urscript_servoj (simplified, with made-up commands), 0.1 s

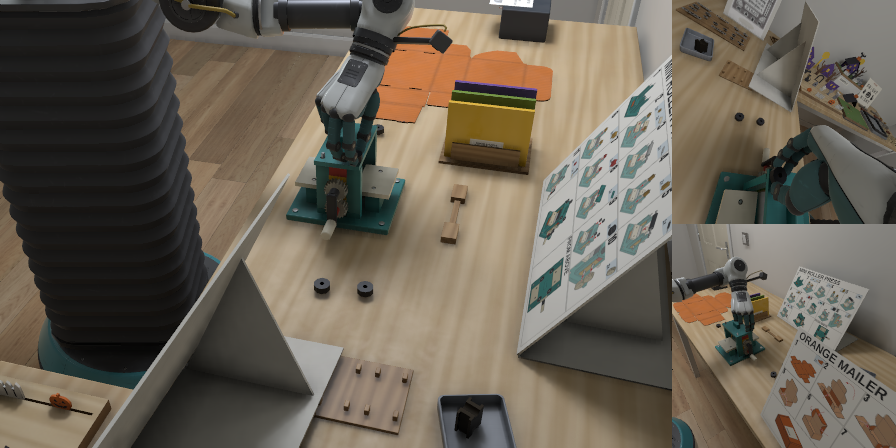R joints 51 7 41 -29 -110 113, 530 -404 135, -1 0 -100, -58 -81 1, 15, tips 14 29 124, 24 60 125, 6 59 125, -10 43 56, -22 42 51. Torso joints 428. Base. Camera 523 -1340 720, -2 79 -61, 100 1 -1
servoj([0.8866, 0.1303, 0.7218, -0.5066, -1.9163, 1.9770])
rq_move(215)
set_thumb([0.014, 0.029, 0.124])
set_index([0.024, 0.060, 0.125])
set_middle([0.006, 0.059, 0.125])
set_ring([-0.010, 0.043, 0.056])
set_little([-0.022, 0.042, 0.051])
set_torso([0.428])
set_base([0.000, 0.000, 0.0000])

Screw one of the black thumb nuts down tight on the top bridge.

servoj([0.8759, 0.1290, 0.7556, -0.5088, -1.9218, 1.9560])
rq_move(211)
set_thumb([0.014, 0.027, 0.124])
set_index([0.024, 0.062, 0.125])
set_middle([0.006, 0.061, 0.125])
set_ring([-0.010, 0.043, 0.055])
set_little([-0.021, 0.041, 0.051])
set_base([0.000, 0.000, -0.0001])
